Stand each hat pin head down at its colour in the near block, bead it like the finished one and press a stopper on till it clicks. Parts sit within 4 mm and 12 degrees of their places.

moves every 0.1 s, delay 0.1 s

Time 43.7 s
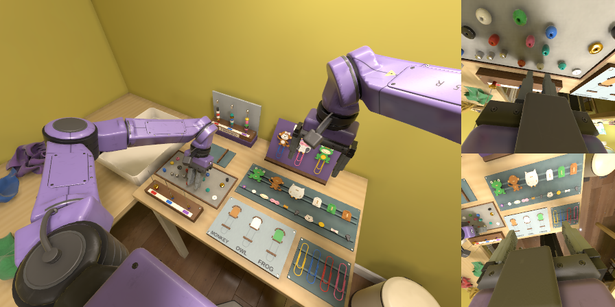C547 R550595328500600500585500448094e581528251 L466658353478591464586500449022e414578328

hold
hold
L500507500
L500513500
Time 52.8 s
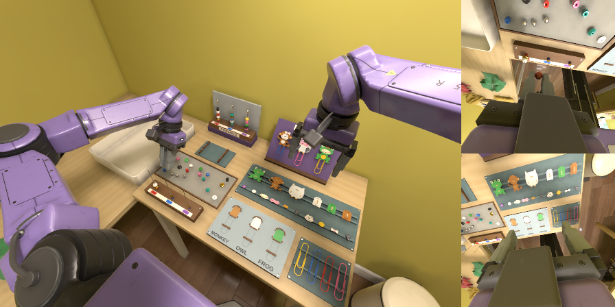C547 R550595328500600500585500448094e581528251 L445631355479591464586500449016e397573315

L470495494
L484499497500500501500
L493500499
hold
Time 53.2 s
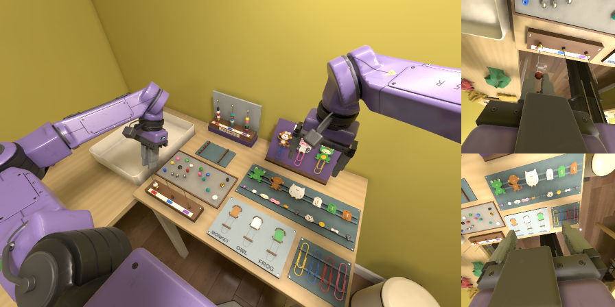C547 R550595328500600500585500448094e582528251 L433629352479591463586499449016e392578307

hold
hold
L497500496
L495500492
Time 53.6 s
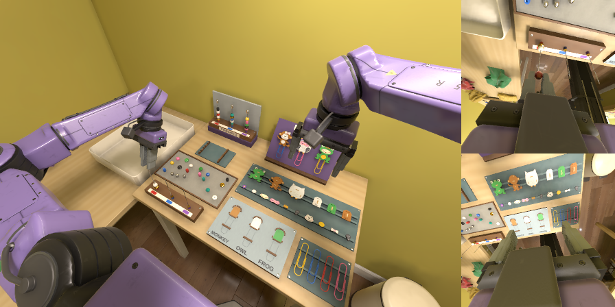C547 R550595328500600500585500448094e581528251 L433629352479591464586500449016e391578307

L495501491
L496502492
L498503496
L499505498
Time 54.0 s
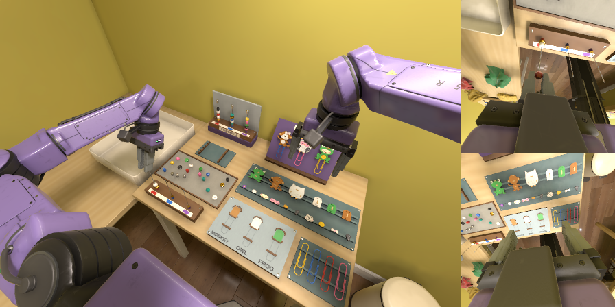C547 R550595328500600500585500448094e581528251 L431629349479591464586500449016e390580305

L500508500
L500511500
L500518500
L500524500
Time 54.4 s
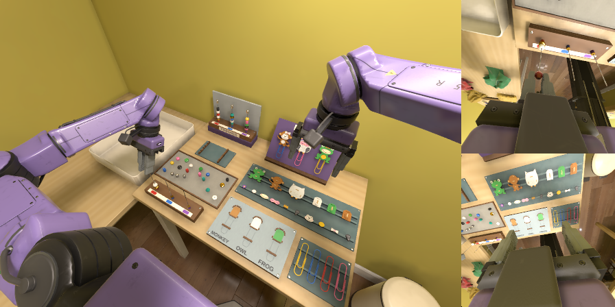C547 R550595328500600500585500448094e581528251 L431632349479591464586500449016e390580304

L500534500
L500540500
L500537500
L501528500
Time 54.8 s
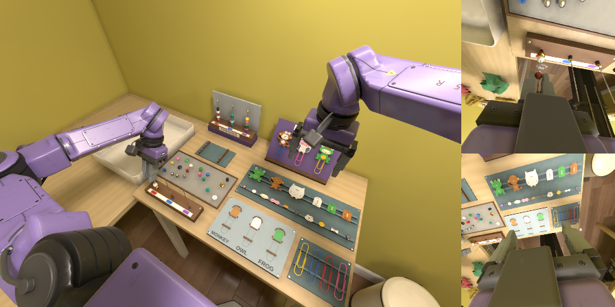C547 R550595328500600500585500448094e581528251 L431644349478590463586500450016e390581305

L501515500
hold
hold
hold
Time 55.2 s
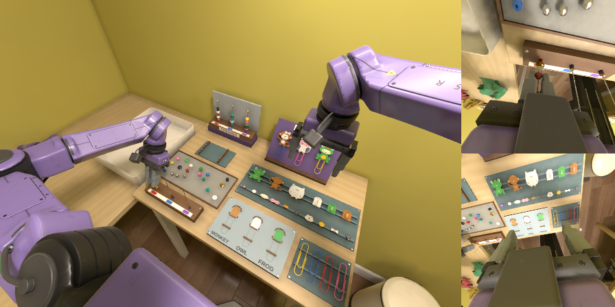C547 R550595328500600500585500448094e581528251 L431650349479591464586500450016e391580306

hold
L500499500500500500510
L500499499500500500506
hold
hold
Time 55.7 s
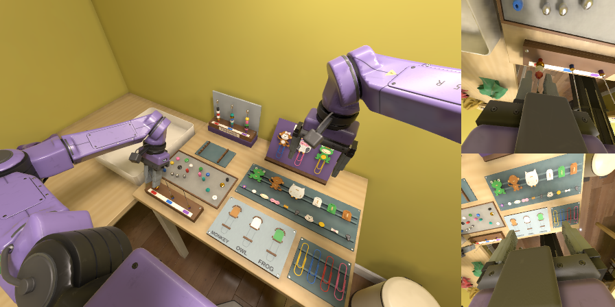C547 R550595328500600500585500448094e581528251 L431650349479591464586500450022e391580306

L503499506
L509498516
L518498528500499500500
L527501536500497500500e533475539
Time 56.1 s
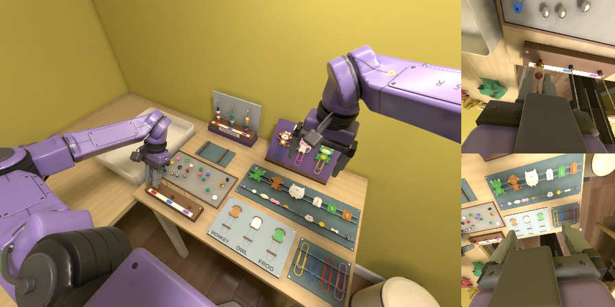C547 R550595328500600500585500448094e581528251 L432650351479591464586500450022e392579308

L533506540500495500500e542479542
L538512541500493500500e549488542
L541516541500491500500
L542518540501490500500
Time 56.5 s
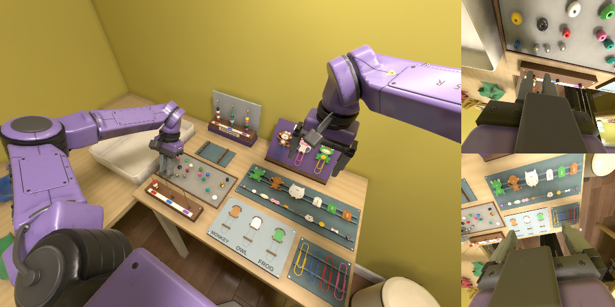C547 R550595328500600500585500448094e581528251 L442651364480590462589500454022e406571323

L538516535501491499500
L530513528501494499500
L520508518501496499500
hold
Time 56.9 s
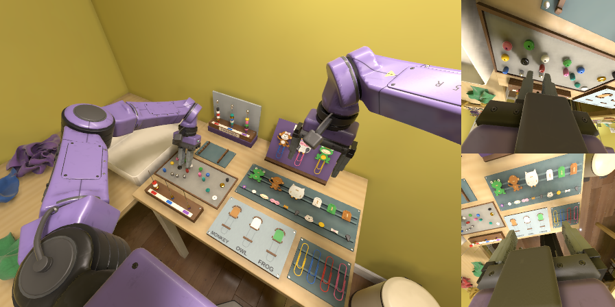C547 R550595328500600500585500448094e581528251 L455657377484590460593500464022e424573333

hold
L499500500
hold
hold
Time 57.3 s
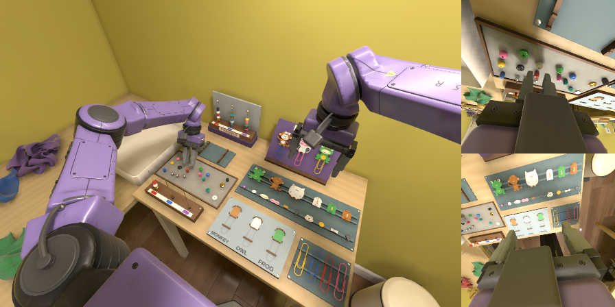C547 R550595328500600500585500448094e581528251 L458658379485591460594500465022e428574335

L500507500
L500513500
L500517500
L500515500
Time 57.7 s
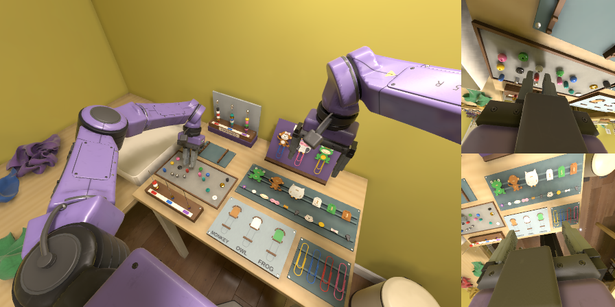C547 R550595328500600500585500448094e581528251 L458661380485591460594500465022e428575335

L500510500
hold
hold
hold
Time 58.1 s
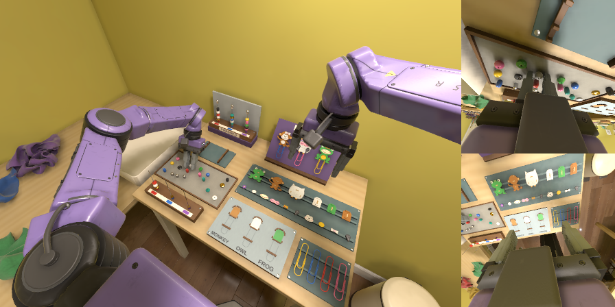C547 R550595328500600500585500448094e581528251 L458664380485591460594500465022e430577335

L500499500500500500490
hold
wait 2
L499494499500501500496
L497483497500502500500
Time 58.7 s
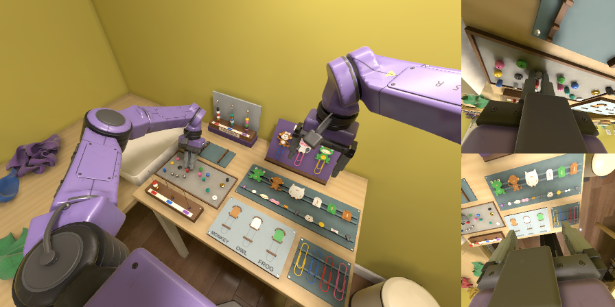C547 R550595328500600500585500448094e581528251 L458664380485591460594500465015e430577335

L495468496500504500500
L493455494500506500500
L492446493500507500500
L490443491500508501500
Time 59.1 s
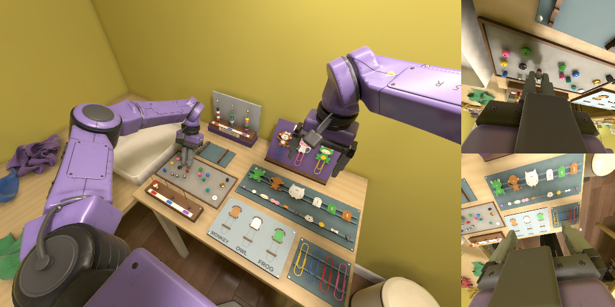C547 R550595328500600500585500448094e581528251 L456655378484591461592500461015e425572334

L486446487499508501500
L480451480499507501500
L472461471499505501500
L466473463499504500500
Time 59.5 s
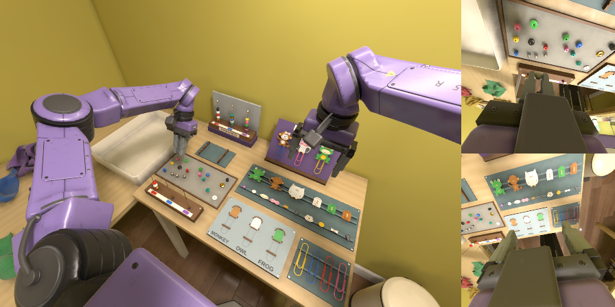C547 R550595328500600500585500448094e581528251 L452636374480591463588500453015e416564328

L463485458
L463495457
L468500461
L476502469
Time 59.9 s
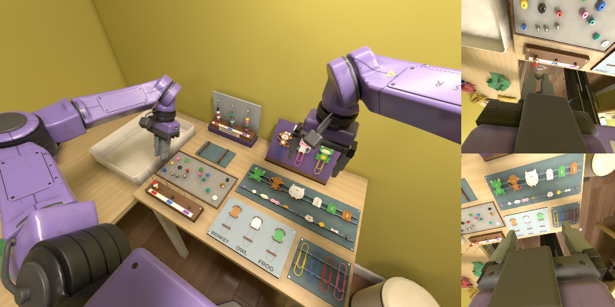C547 R550595328500600500585500448094e581528251 L440629361479591464586500450015e399568316

L485501480
L492501490
hold
hold
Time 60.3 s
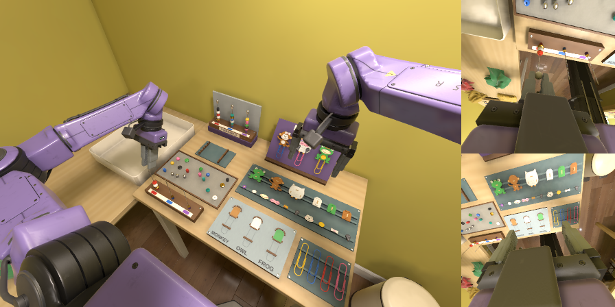C547 R550595328500600500585500448094e581528251 L433629352479591464586500450015e392580307

hold
L498500496
L496500492
L495501490
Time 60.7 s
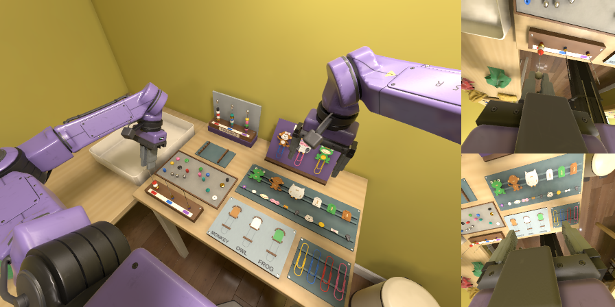C547 R550595328500600500585500448094e581528251 L432629352479591463586500450015e391581307

L496502492
L497503496
L499505499e499499499
L500508500e500496501
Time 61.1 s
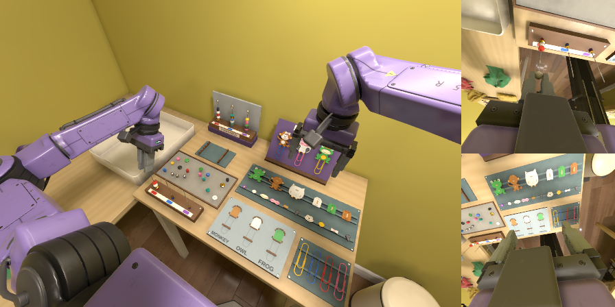C547 R550595328500600500585500448094e581528251 L431630349479591463586500450015e390584304

L501511500
L500515500
L500520500
L500527500
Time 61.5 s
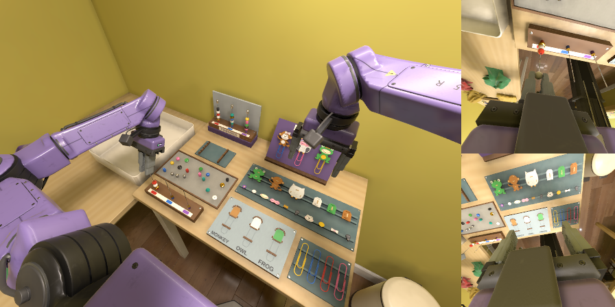C547 R550595328500600500585500448094e581528251 L431633349479590463586500450015e390583304

L500531500
L500528500
L501521500
L501512499
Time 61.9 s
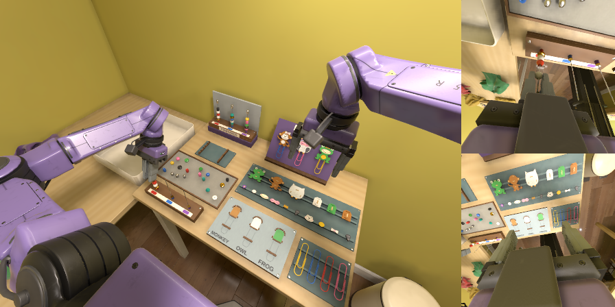C547 R550595328500600500585500448094e581528251 L431643349479590463586500450015e390584305

hold
L500501500
hold
hold
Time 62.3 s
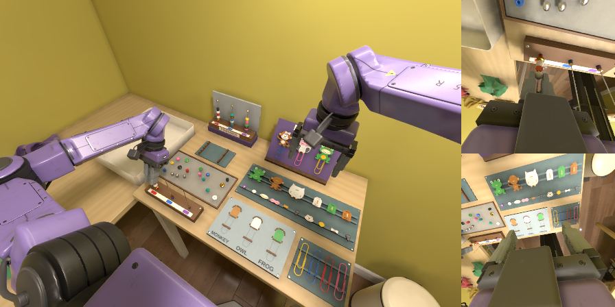C547 R550595328500600500585500448094e581528251 L431646349479591463586500450015e390584305

L500500500500500500510
L500499500500500500507
L501499501
L507498511
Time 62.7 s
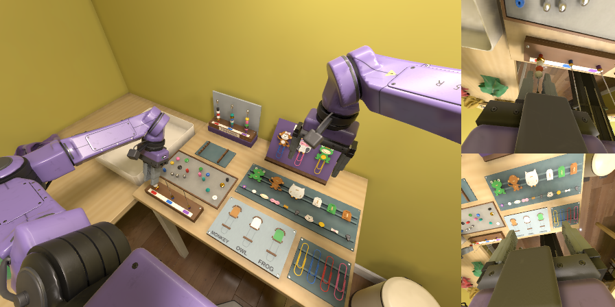C547 R550595328500600500585500448094e581528251 L431646349479591463586500450022e390584305

L515497522
L530498528
L544502524501500501497
L558508515501500500500
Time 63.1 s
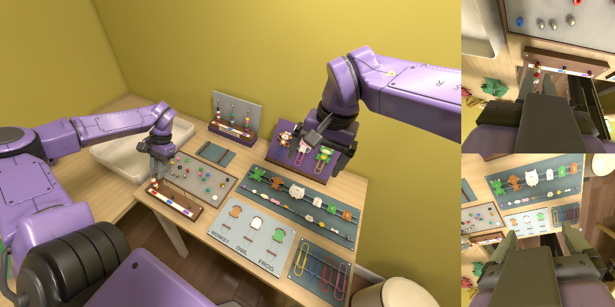C547 R550595328500600500585500448094e582528251 L437646356478590463586500450019e396572313

L565512508
L567514504
L566514503
L560513503
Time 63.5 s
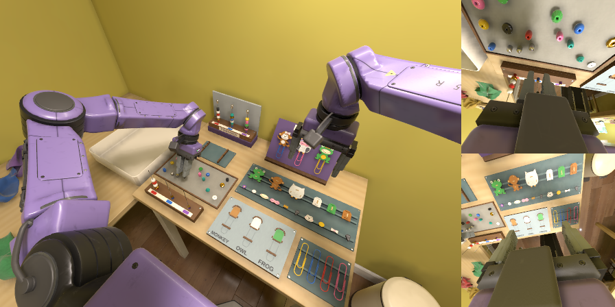C547 R550595328500600500585500448094e581528251 L459650360477590464586501449019e415562327

L555512502e540510518
L551511502500500499500e530529515
L552512501e524544512
Re500500500 L552512502e526548509
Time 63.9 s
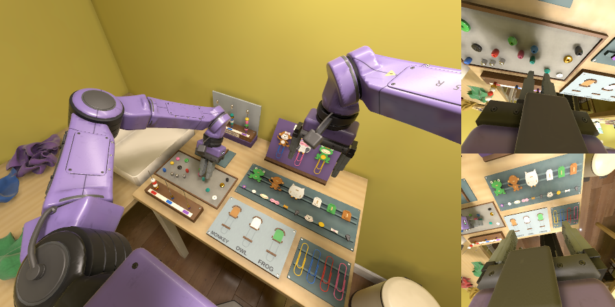C547 R550595328500600500585500448094e581528251 L479654361477590464586501449019e430565335

L546511502e529536507
L538509502e526525504
L524505500
hold
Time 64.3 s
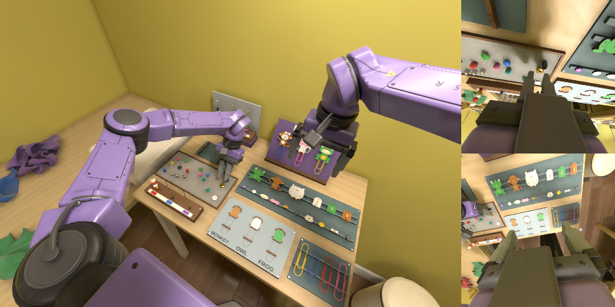C547 R550595328500600500585500448094e581528251 L494657362478590463586501449019e440579338

L502500500
hold
hold
hold
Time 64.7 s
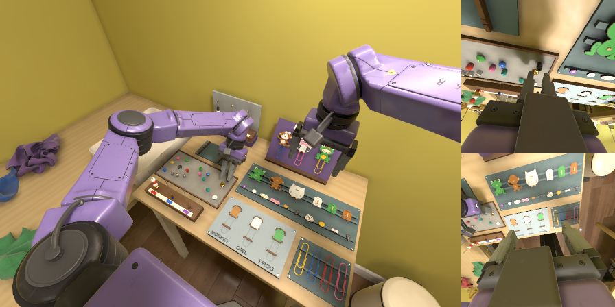C547 R550595328500600500585500448094e581528251 L496657362478591464586500449019e442580338

hold
L500506500
L499513500
L499517500e502513499
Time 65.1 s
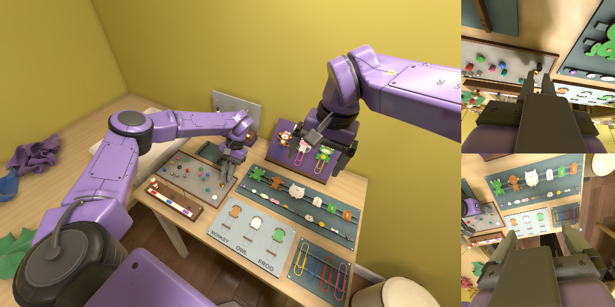C547 R550595328500600500585500448094e581528251 L496658362478591464586500449019e442580338

L500515499
L500510499
hold
hold
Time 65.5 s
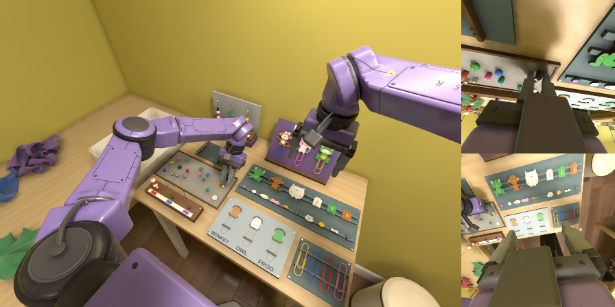C547 R550595328500600500585500448094e581528251 L496664362478591464586500449019e443584338

hold
L500499500500500500491
hold
hold
L500500500500500500496
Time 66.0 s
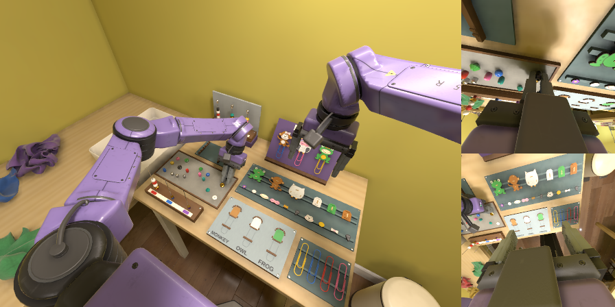C547 R550595328500600500585500448094e581528251 L496664362478591464586500449012e443584338

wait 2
L497493500
L492480501
L485464502
L478450503
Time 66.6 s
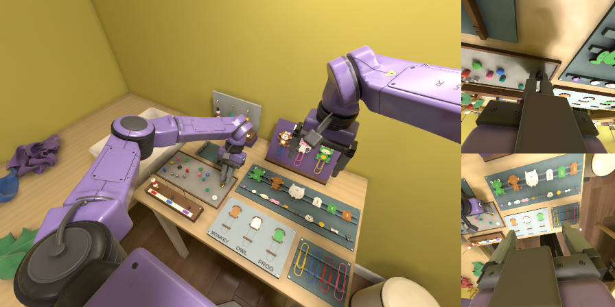C547 R550595328500600500585500448094e581528251 L494661362478591464586500449012e441583337

L473443502
L470441502
L464445500
L456452497
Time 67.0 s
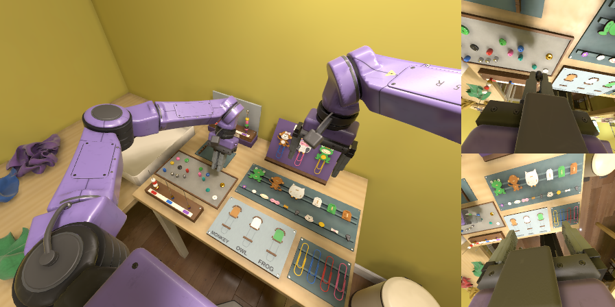C547 R550595328500600500585500448094e581528251 L486643363479591464586500450012e431574336

L447464493
L440478489
L435490486
L434497485
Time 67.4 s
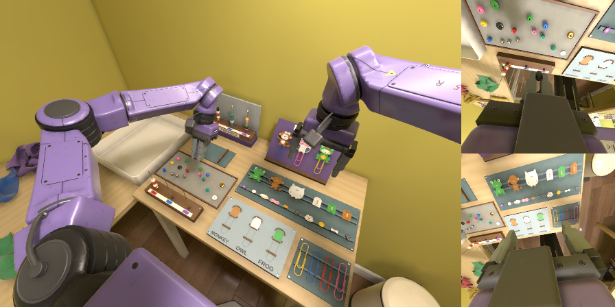C547 R550595328500600500585500448094e581528251 L469629361479591464586500450012e415568329

L434500484
L435502484
L442502485
L454502488
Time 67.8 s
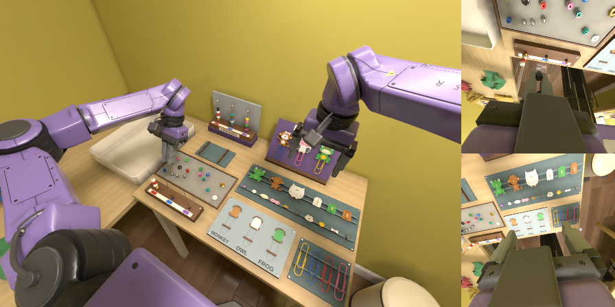C547 R550595328500600500585500448094e581528251 L446628356479591464586500450012e398572316

L470501493
L485501496
L494500499
L499500500
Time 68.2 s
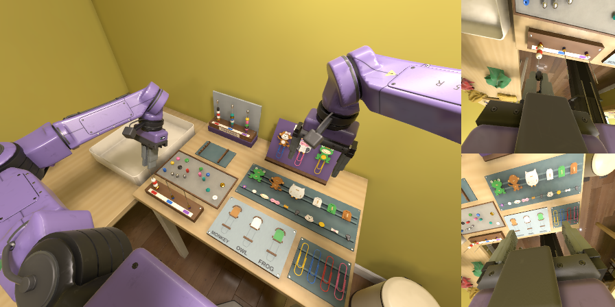C547 R550595328500600500585500448094e582528251 L433629352479591464586500450012e392578307

hold
hold
L497500496
L495500492
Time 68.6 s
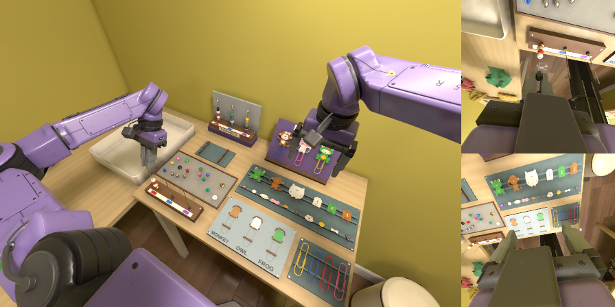C547 R550595328500600500585500448094e581528251 L433629352478591464586500449012e392578307

L495501490
L496502492
L498503496
L499505499
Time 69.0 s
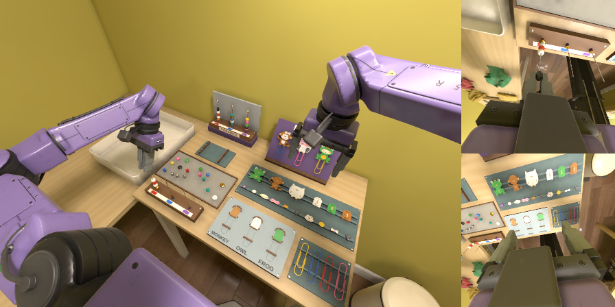C547 R550595328500600500585500448094e581528251 L431629349478591464586500449012e390579305

L500508500
L500511500
L500518499
L500525499
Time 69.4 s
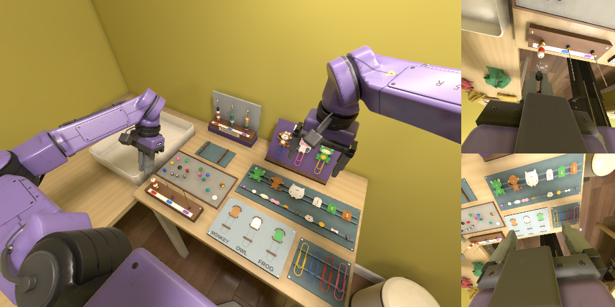C547 R550595328500600500585500448094e581528251 L431632349478590463586500449012e390580304

L500528500
L501525501
L501516500
hold
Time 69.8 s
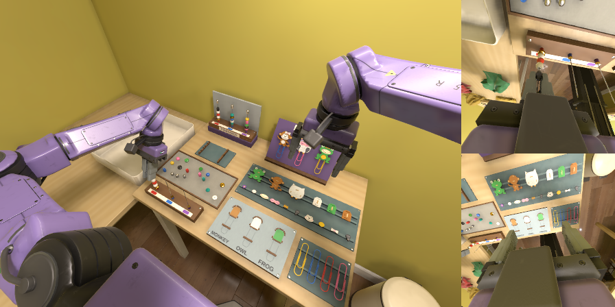C547 R550595328500600500585500448094e581528251 L431642349478590463586500449012e390580305

hold
L500500500
hold
hold
